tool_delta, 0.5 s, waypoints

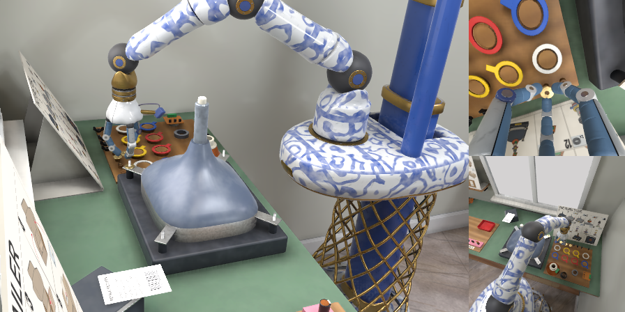R -237 660 1270, 0 100 -1, -48 0 -87, 19, tips 0 -17 146, 15 8 147, -15 9 147. Base. Camera 711, 4 46 89, 100 -8 0

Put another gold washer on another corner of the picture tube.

R675420439501500500485t500504499i495498498m506497497 B500500500
